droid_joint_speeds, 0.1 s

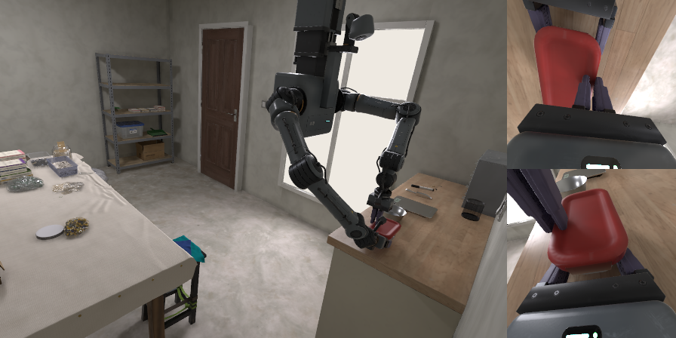R joints 53 28 -105 67 -6 35 -136, 467 2 152, 0 91 -42, 100 0 0, 78. L joints 89 7 -126 92 -54 -2 -95, 424 38 207, 0 0 -100, -100 0 0, 11. Torso joints 622. Base. Camera 768 -1161 814, -64 69 -34, 71 70 8

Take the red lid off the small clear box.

[0.00, 0.00, 0.00, 0.00, 0.00, 0.00, 0.00, 0.27, 0.08, 0.04, 0.04, 0.10, -0.05, 0.02, 0.04, 1.00, 0.000, 0.000, 0.000, 0.00]
